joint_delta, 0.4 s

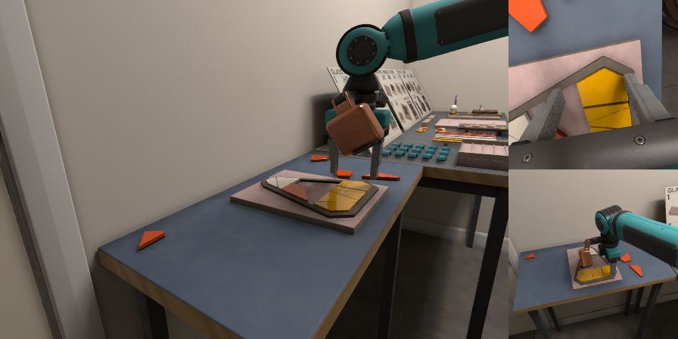R joints -34 0 103 -2 76 -72, 559 330 50, 2 -2 -100, -96 -28 -2, 70. Camera 229 828 229, 77 -57 -29, -61 -79 -4

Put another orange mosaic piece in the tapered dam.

R562533465428491375500
